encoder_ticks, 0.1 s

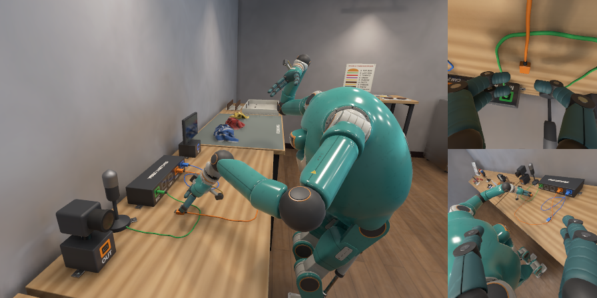R joints 52 68 57 143 -45 96 -38, 231 -211 399, 40 77 -50, 71 -60 -37, 126, tips 0 -75 146, 12 74 147, -12 74 147. L joints 46 71 -32 118 -134 63 145, 551 280 44, 61 -12 -79, 5 99 -11, 34, tips 0 26 130, 12 -25 130, -12 -25 130. Torso joints 431. Base. Camera 269 982 518, 19 -92 -34, -98 -20 0
2641,2821,2701,3671,1531,3140,1619,126,0,-75,146,12,74,147,-12,74,147,2567,2853,1687,3391,524,2770,3697,34,0,26,130,12,-25,130,-12,-25,130,431,0,0,2048

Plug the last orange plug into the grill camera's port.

2641,2820,2701,3671,1530,3140,1618,126,0,-75,146,12,74,147,-12,74,147,2600,2835,1666,3344,582,2789,3650,35,0,27,129,12,-25,130,-12,-26,130,431,0,0,2048
